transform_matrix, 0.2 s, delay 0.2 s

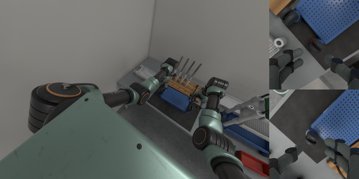R 628 -130 143, 0 0 -100, 67 74 0, 42, tips 0 -30 146, 12 29 147, -12 29 147. L 636 143 142, 0 0 -100, -69 -72 0, 42, tips 0 30 145, 12 -29 147, -12 -29 147. Base. Head 37 55. Camera 110 45 768, 45 35 -82, 61 -79 0
right matrix: -0.740 0.672 0.004 0.628 0.672 0.740 -0.001 -0.130 -0.003 0.001 -1.000 0.143; gripper: 0.042; thumb: 0.000 -0.030 0.146; index: 0.012 0.029 0.147; middle: -0.012 0.029 0.147
left matrix: 0.721 -0.693 0.001 0.636 -0.693 -0.721 0.001 0.143 0.000 -0.002 -1.000 0.142; gripper: 0.042; thumb: 0.000 0.030 0.145; index: 0.012 -0.029 0.147; middle: -0.012 -0.029 0.147
base: 0.000 0.000 0.000
head: 0.653 0.960

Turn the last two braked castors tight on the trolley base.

right matrix: -0.763 0.646 0.003 0.631 0.646 0.763 -0.004 -0.131 -0.005 -0.001 -1.000 0.141; gripper: 0.041; thumb: 0.000 -0.029 0.146; index: 0.012 0.028 0.147
left matrix: 0.745 -0.668 -0.002 0.638 -0.668 -0.745 0.002 0.141 -0.003 0.000 -1.000 0.141; gripper: 0.041; thumb: 0.000 0.029 0.145; index: 0.012 -0.028 0.147; middle: -0.012 -0.028 0.147
